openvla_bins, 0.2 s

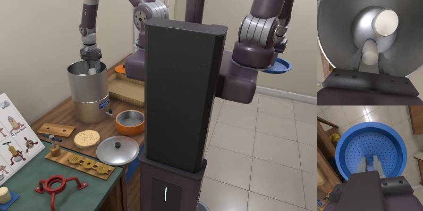R 548 -216 1209, 10 71 70, 83 33 -46, 21. L -347 -181 1302, -3 84 55, -96 -17 21, 49. Base. Camera 1579, 3 -84 -54

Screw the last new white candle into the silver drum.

128 128 128 128 128 128 44 128 128 128 124 196 174 110 128 128 128
